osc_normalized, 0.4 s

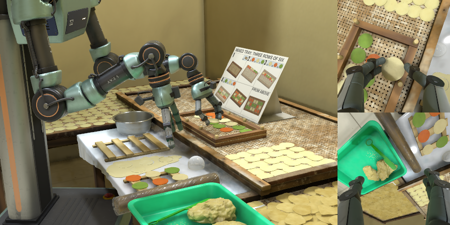R 452 -260 229, 20 0 -98, 0 100 0, 126, tips 0 -75 146, 12 74 147, -12 74 147. L 548 221 130, 37 -22 -90, -66 -75 -9, 43, tips 0 30 145, 12 -26 146, -12 -33 147. Base. Camera 599 -1537 653, -12 96 -27, 99 11 -5

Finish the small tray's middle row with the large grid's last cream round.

[0.000, 0.000, 0.000, 0.000, 0.000, 0.000, -1.00, 0.000, 0.000, 0.000, 0.000, 0.000, 0.000, 0.000, 0.000, 0.000, 0.409, -0.029, -0.136, -0.002, 0.008, 0.147, 0.55, 0.000, 0.000, 0.000, 0.000, 0.000, 0.000, 0.000, 0.000, 0.000, 0.000, 0.000, 0.000]
